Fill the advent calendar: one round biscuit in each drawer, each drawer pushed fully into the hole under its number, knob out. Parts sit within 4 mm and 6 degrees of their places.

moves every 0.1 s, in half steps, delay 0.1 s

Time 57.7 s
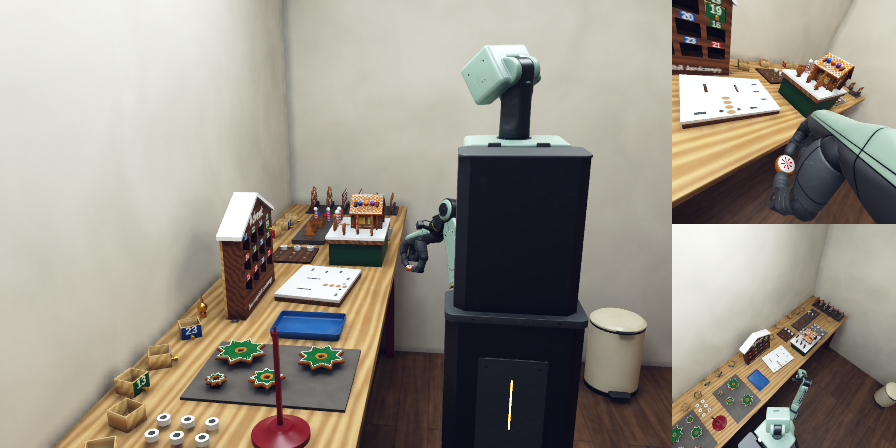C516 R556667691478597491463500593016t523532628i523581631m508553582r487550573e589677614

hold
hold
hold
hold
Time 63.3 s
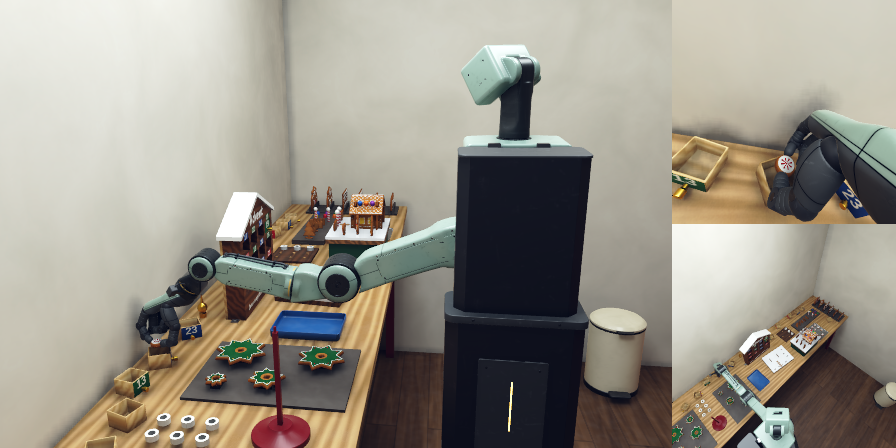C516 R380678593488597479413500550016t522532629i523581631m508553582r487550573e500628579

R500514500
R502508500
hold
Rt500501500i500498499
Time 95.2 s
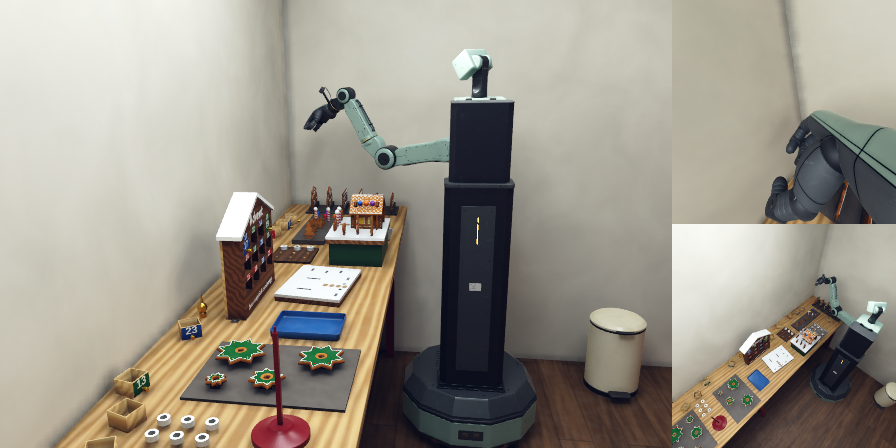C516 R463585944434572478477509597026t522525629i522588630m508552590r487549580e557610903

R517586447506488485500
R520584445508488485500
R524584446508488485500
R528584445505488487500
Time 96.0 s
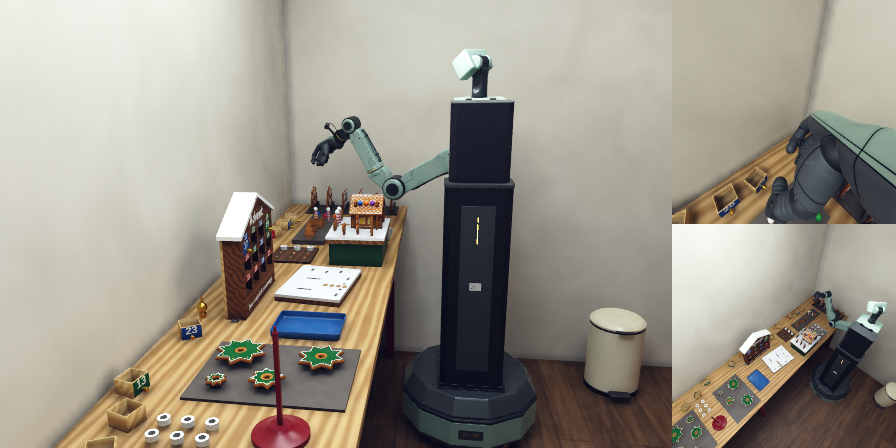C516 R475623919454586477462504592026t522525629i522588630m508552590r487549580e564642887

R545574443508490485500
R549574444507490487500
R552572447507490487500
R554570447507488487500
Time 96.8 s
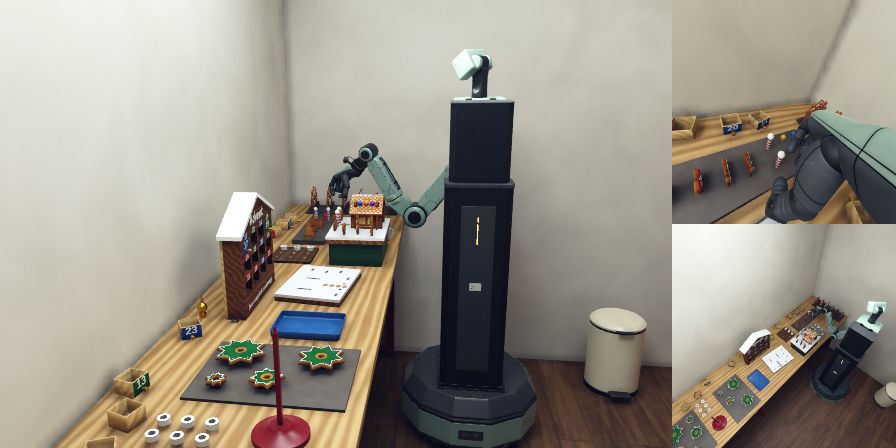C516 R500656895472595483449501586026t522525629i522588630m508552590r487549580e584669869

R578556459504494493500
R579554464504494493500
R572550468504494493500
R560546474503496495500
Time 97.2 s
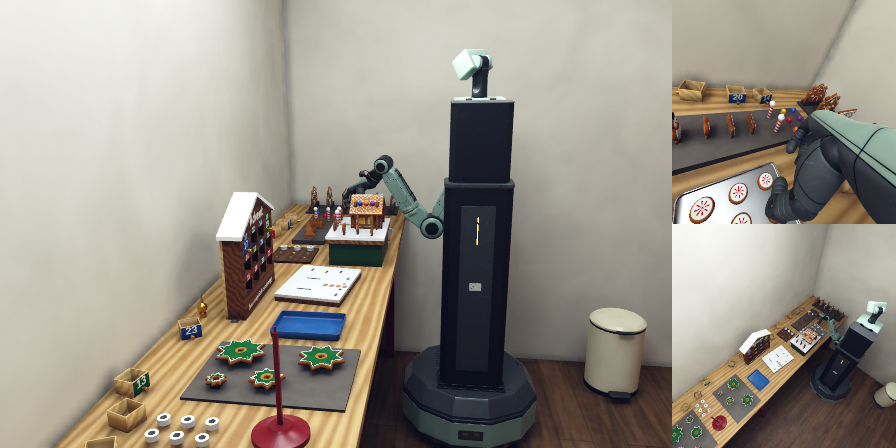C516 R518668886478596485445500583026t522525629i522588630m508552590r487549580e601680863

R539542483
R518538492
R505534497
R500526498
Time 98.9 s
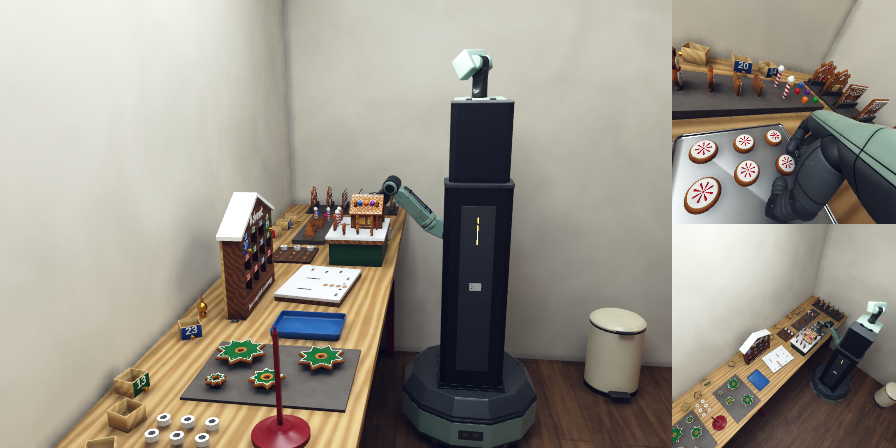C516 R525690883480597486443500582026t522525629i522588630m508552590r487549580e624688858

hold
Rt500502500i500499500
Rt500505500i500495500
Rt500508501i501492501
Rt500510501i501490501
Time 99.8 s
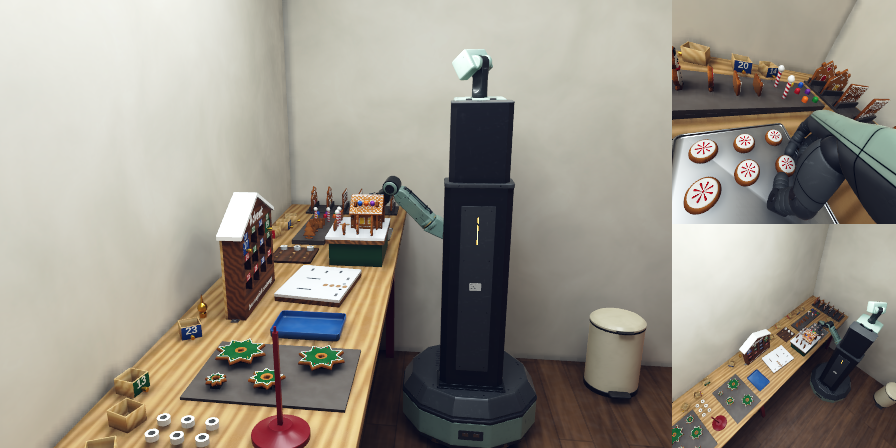C516 R525690883480597486443500582017t522531628i523581630m508552587r487549578e625688858

Rt500502500i500498500m500500496r500500497
Rm500500496r500501497
hold
hold
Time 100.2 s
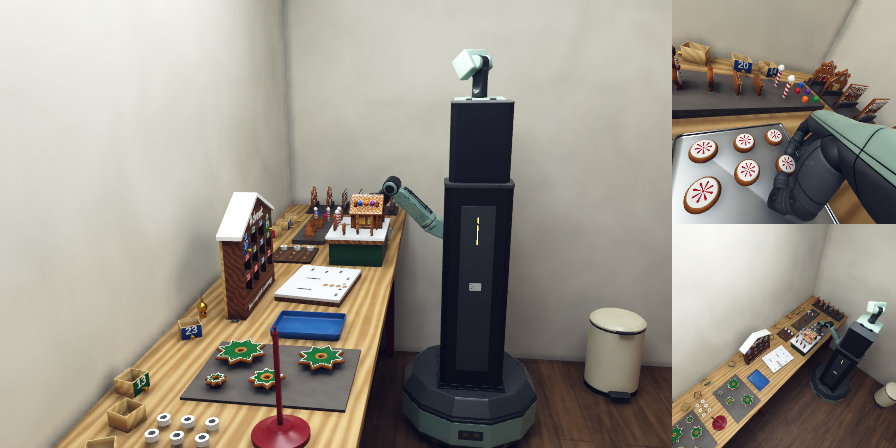C516 R525690883480597486443500582016t522532628i523581630m508552582r487549573e625688858

R500500500
R500498500
R500494500
R500492500
R500488500
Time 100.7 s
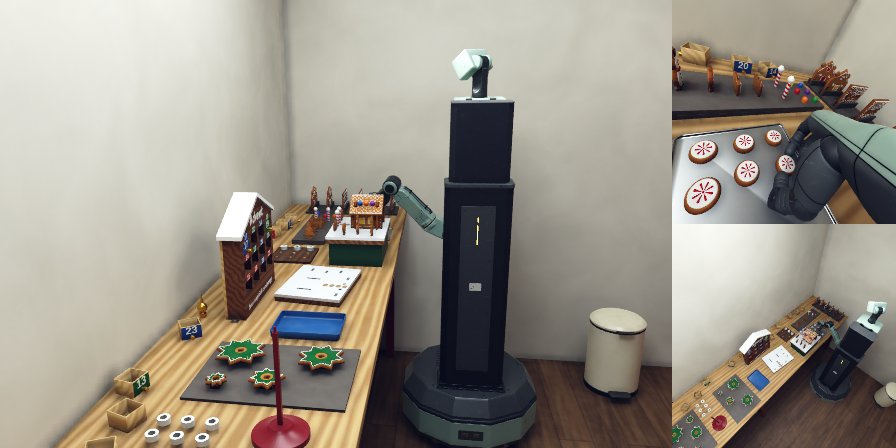C516 R525689883480597486443500582016t522532628i523581630m508552582r487550573e624688858

R500482500
R498464501
R493446502
R476430504
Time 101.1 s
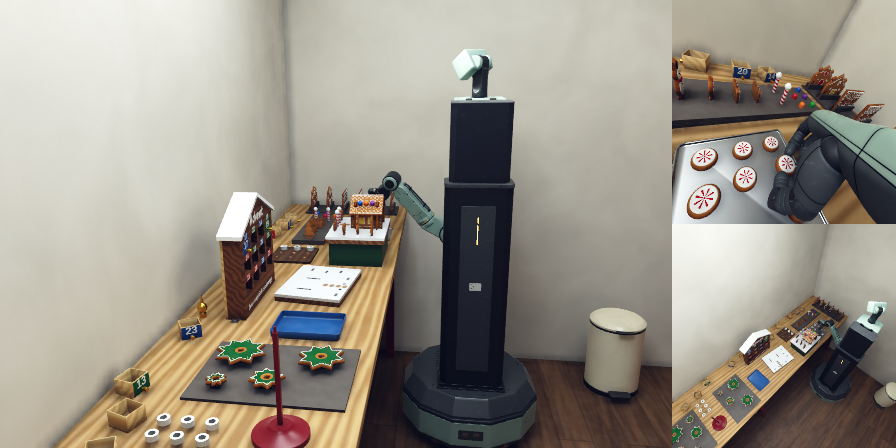C516 R525683883480597486443500582016t522532628i523581630m508552582r487550573e621687858

R459424506500500498500
R440426510
R424434514
R411454517
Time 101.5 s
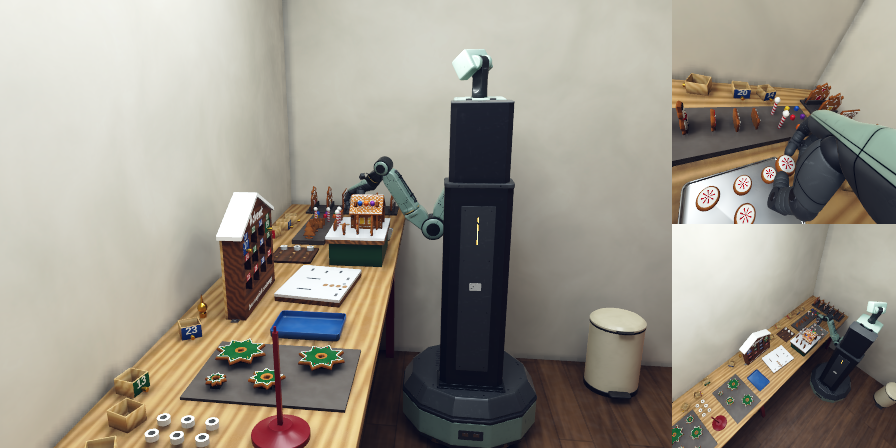C516 R514667885481597486443500582016t522532628i523581630m508552582r487550573e602681861

R403472519
R399488518
R395496517
R394500519
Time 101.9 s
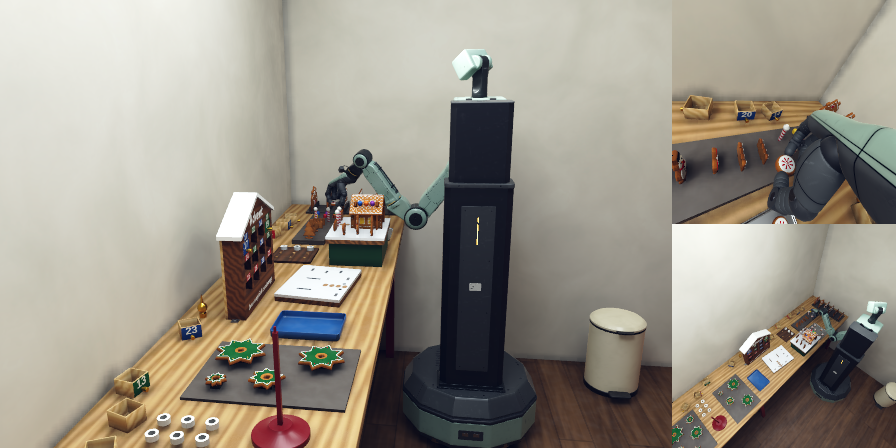C516 R492662889482597486443501582016t522532628i523581630m508552582r487550573e584670865

R396500520t500502500i501497499
R397502518r500500499
R397502518m500500499
R403502517t500503499i500497499
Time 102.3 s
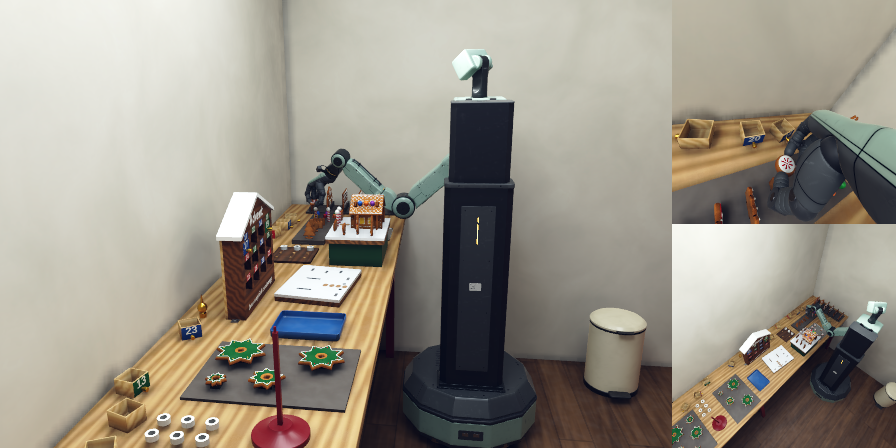C516 R469661893482597486443501582016t522532629i523581630m508552582r487550573e571658867

R409504517501502504500r500501499
R418506515
R427508511
R434512510
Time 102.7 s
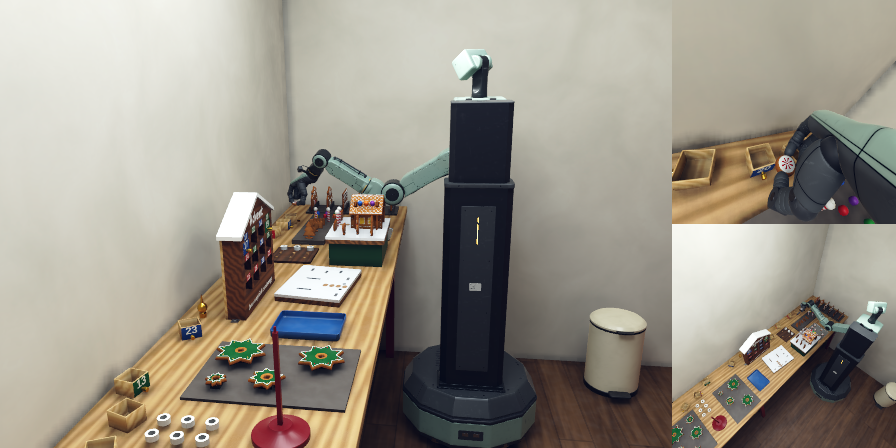C516 R449662897482597486443501582015t522532629i523580630m508552581r487550571e559643869

R442516510
R448522510
R462528505
R479534501
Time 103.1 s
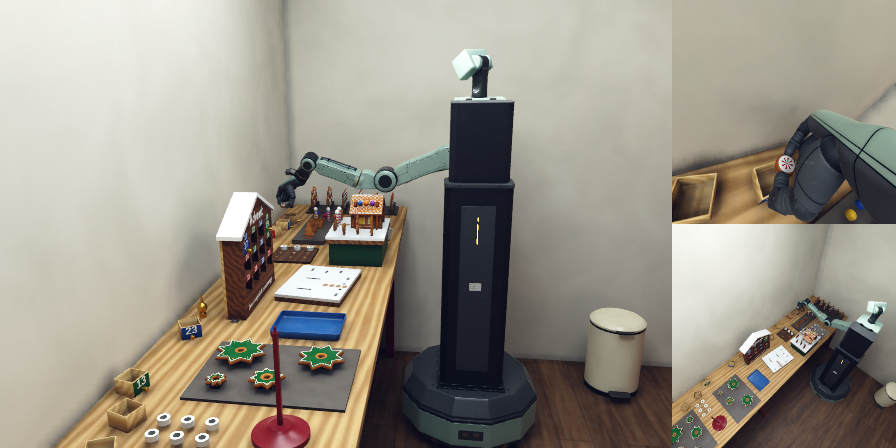C516 R436666900481597486443501582015t522532629i523580630m508552581r487551571e552629870

R492538500
R498534500
R500522500t500502500
Rr500499501
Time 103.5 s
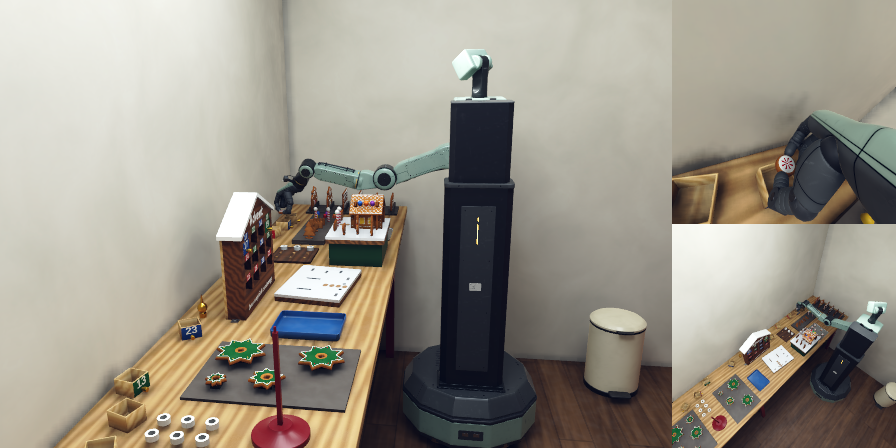C516 R435673900481597486444500583015t522532629i523580630m508552581r487551571e551626871

Rm500500501
Rt500502499
hold
R502502500
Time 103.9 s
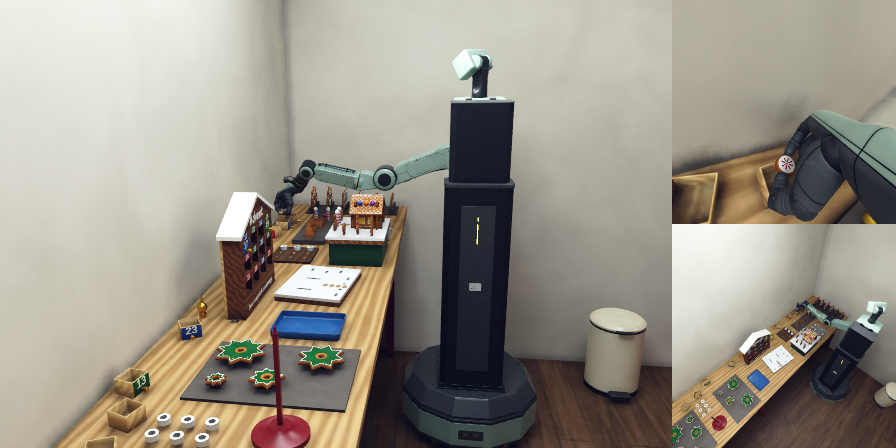C516 R434673900480597486444500583016t522532629i523580630m508552582r487550572e551627870

R502506500
R501514502
R501520502
R501524502
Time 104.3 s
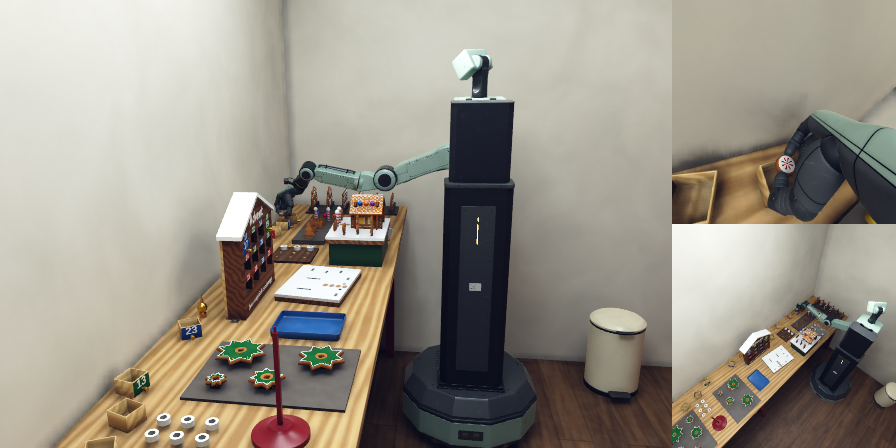C516 R435676900480597486444500583016t522532629i523580630m508552582r487550572e551628871

R502526500
R502522500
R500512500
R500506500
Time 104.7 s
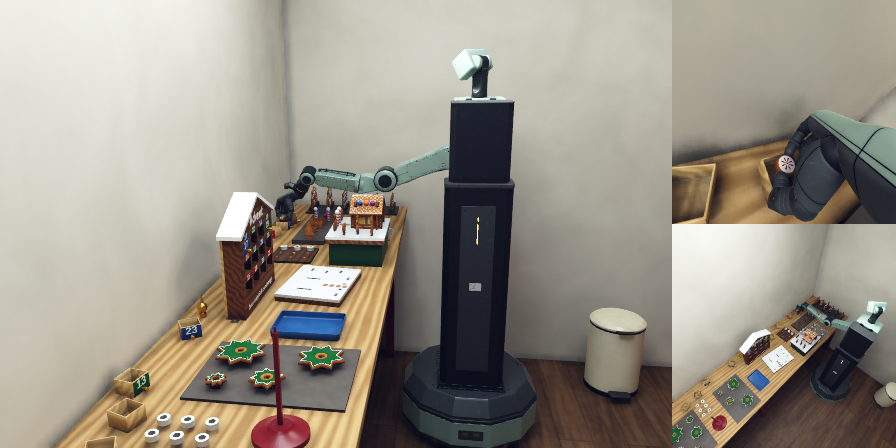C516 R435681900480597486444500583016t522532629i523580630m508552582r487550572e552629871

Ri500498500r500500501
Rt500501500i500499500
Rt500499500i500500499r500500499
Ri500500499r500500499
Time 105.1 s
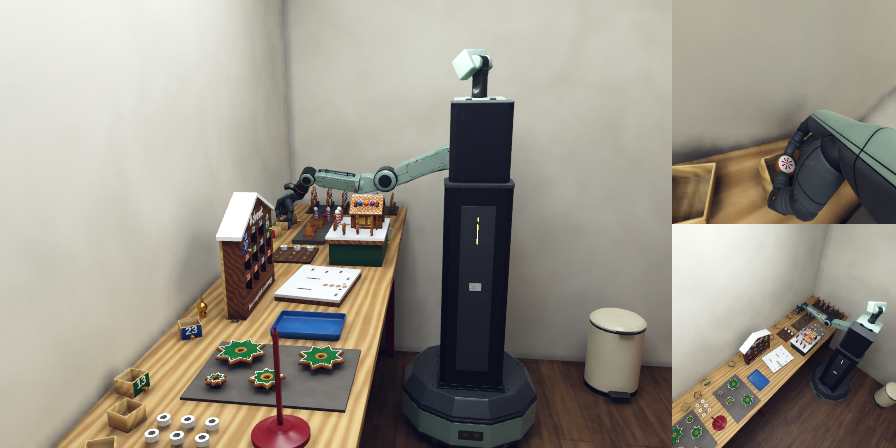C516 R435681900480597486444500583016t522532629i523581631m508552582r487550573e552628871

Rt500499500i500501500
Rt500499500i500501500
Rt500498500i500502500
Rt500497500i500503500
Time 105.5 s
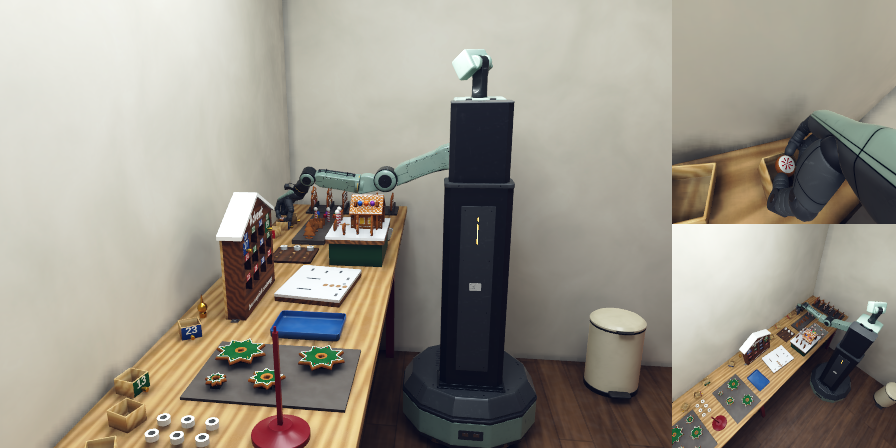C516 R435681900480597486444500583018t522530629i523582630m508552582r487550572e552628871

Rm500500502r500500502
Rm500500504r500499504
Rm500500504
R502488500
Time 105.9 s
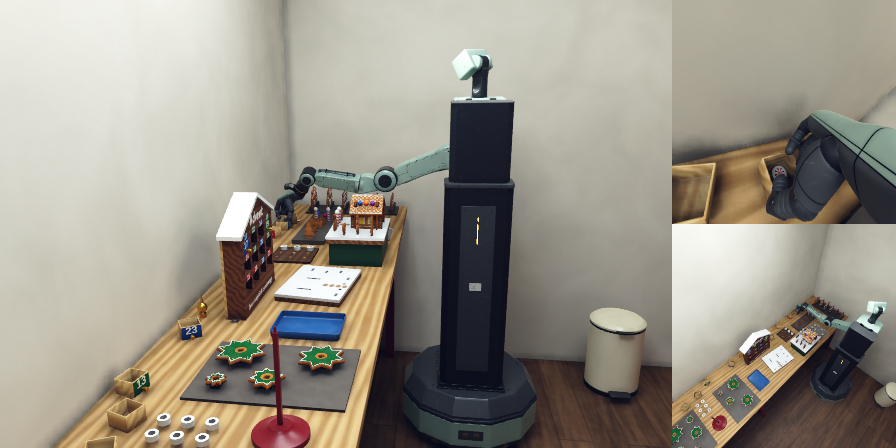C516 R435681900480597486444500583022t522527629i523585630m508552584r487549575e552628871

R502470500
R500458500m500500502r500500502
R500454500m500500503r500500503
R500468498
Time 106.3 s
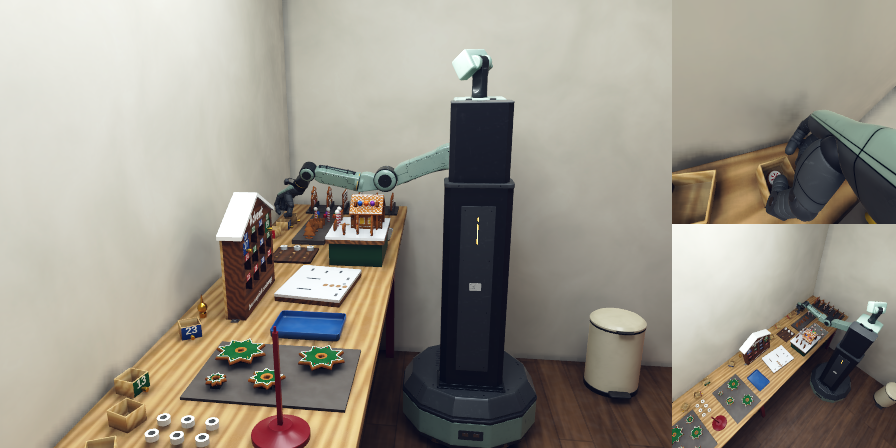C516 R435674900480597486444500583022t522527629i523585630m508552587r487548577e552628871

R500488498r500500502
R500498500m500500501
hold
hold
Rt500499501i499502503
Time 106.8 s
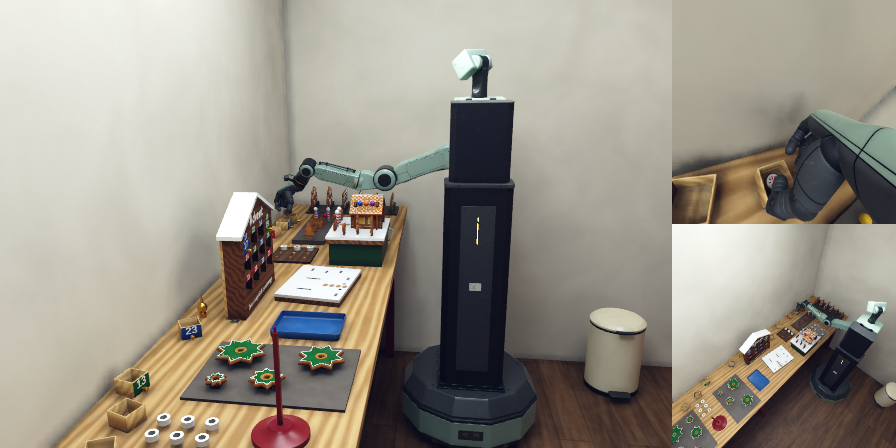C516 R435671900480597486444500583022t522527629i523585630m508552589r487548579e551627871

R500498500t501493511i498511513
Rt501478519i496526519
Rt500471518i498533514
Rt500468507i500526504
Rt497480500i501512499
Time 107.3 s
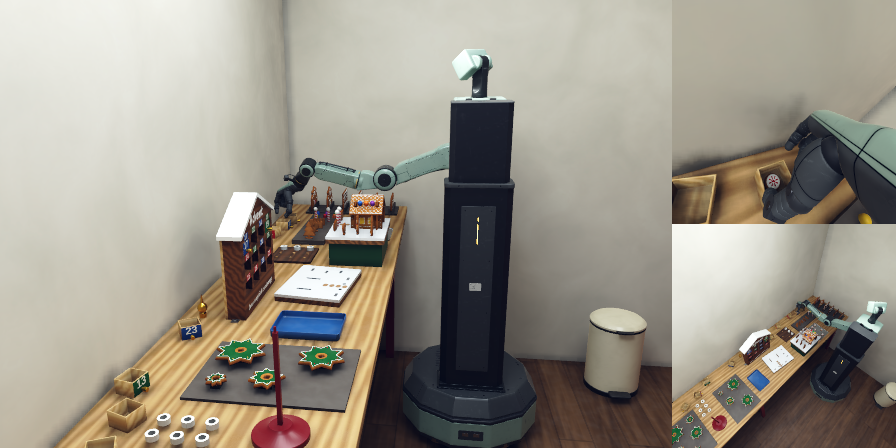C516 R435671900480597486444500583056t523507648i519612650m508552589r487548579e551627871

Ri500504499
Rt497497499
Rt499501500i500499500
R502500500500502502500t499504501i500496501
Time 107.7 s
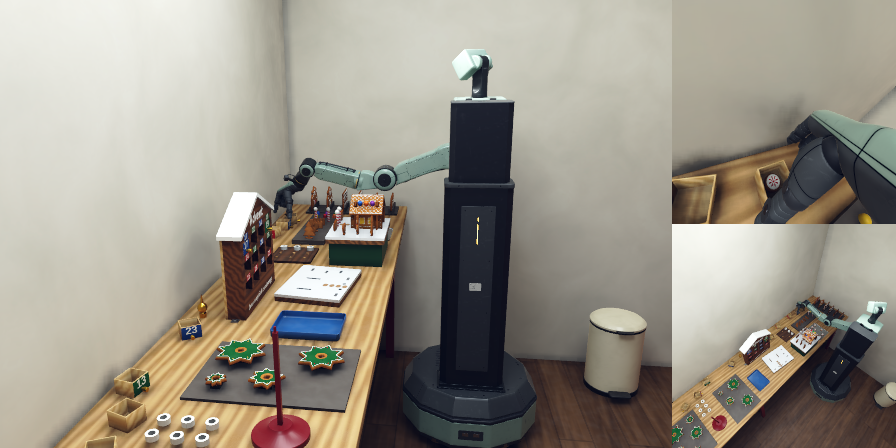C516 R435671900480597486444500583082t520487648i520624649m508552589r487548579e551627871

R504498499500506502500t500508501i500493501
R509498498497512503500t500510501i500494500
R513498497496518507500t500511500i500494499
R517498496495524511500t500510500
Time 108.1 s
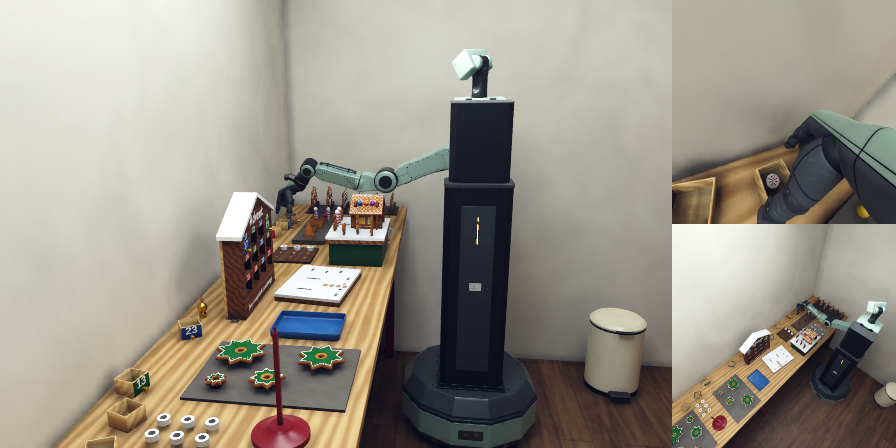C516 R436671900477596486450500586065t520497649i520610652m508552589r487548579e552629870

R522496495493528513500t500510500
R522494495493530513500t500504500i500498499
R522494495495532513500t500504500
R520496495497532514500t500503500i500496500
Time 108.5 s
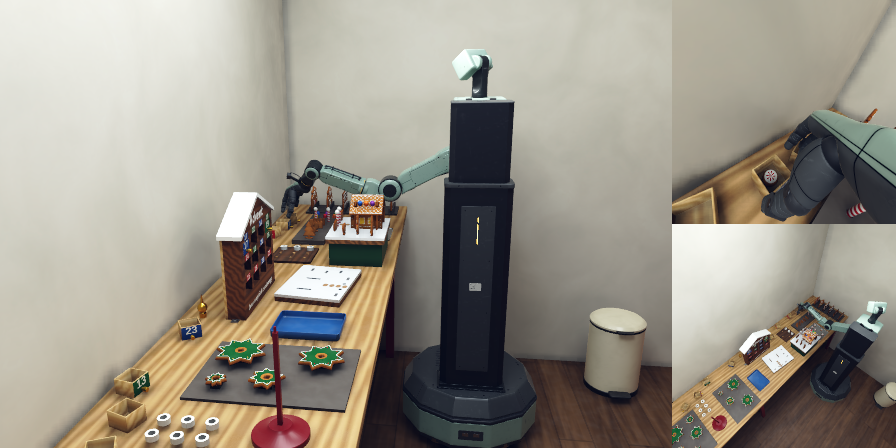C516 R440670899464593488470500595054t520507649i520608650m508552589r487548579e556638867

R520496493499532514500t500504500i500496500
R520494493499532514500i500496500
R522494493499532514500t500499500i500501500
R520494495501530515500t500503500i500497500m500500499r500500499
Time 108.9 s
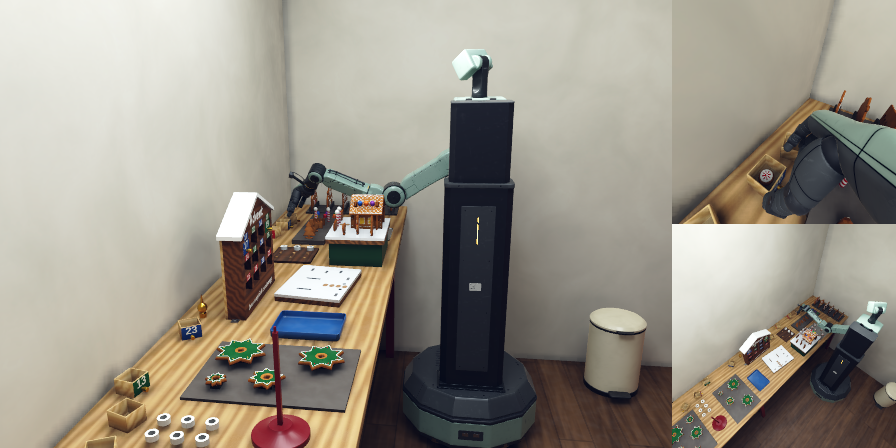C516 R444668898452587497494500600048t520510649i520603650m508552589r487548580e559644863

R518496494501528513500t500501500i500499500m500500501r500500501
R514500493500524510500i500499500m500501500r500500501
R512504495500518508500t500505500i500496500m500500498r500500498
R507512498501510504500t500501500i500499500m500500499r500500499
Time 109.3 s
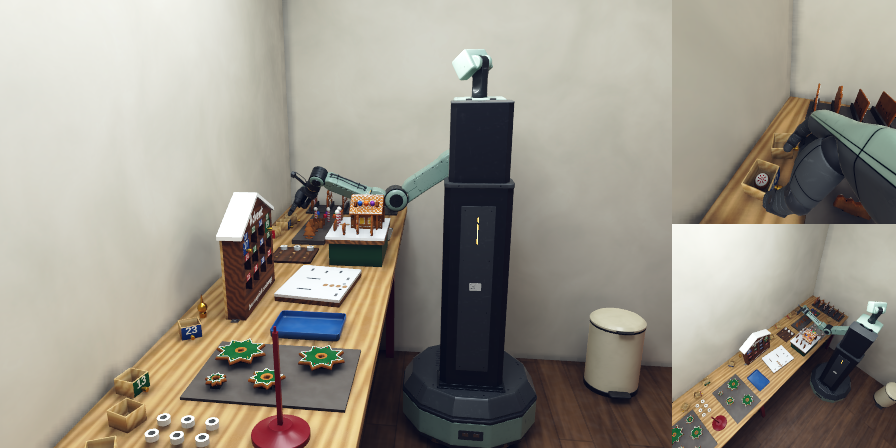C516 R448667897444582508515500599047t520512649i520602650m508553589r487548580e561647859

R502518499t500504500i500495500m500500498r500500498
R500518500t500497500i500501500m500500502r500500501
hold
hold
